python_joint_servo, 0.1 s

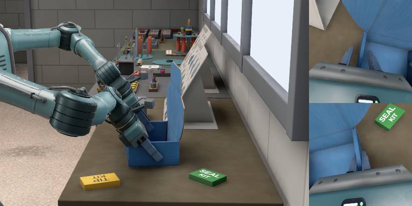R joints 73 35 -92 107 -147 77 -95, 538 -126 832, 64 -6 -77, -9 -100 0, 9. L joints 91 29 -107 102 -130 65 -98, 556 86 860, 59 -4 -80, -9 -100 -2, 43. Torso joints 338. Base. Camera 253 -1442 1305, 20 95 -23, 98 -21 0
right.servo_j([1.269, 0.620, -1.604, 1.874, -2.566, 1.345, -1.655])
right.gripper.move(0.009)
left.servo_j([1.595, 0.506, -1.875, 1.778, -2.275, 1.126, -1.716])
left.gripper.move(0.043)
torso.move(0.338)
base.move(0.000, 0.000, 0.000)

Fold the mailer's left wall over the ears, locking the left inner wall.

right.servo_j([1.271, 0.630, -1.604, 1.881, -2.520, 1.325, -1.696])
right.gripper.move(0.007)
left.servo_j([1.669, 0.535, -1.813, 1.807, -2.040, 1.211, -1.774])
left.gripper.move(0.048)
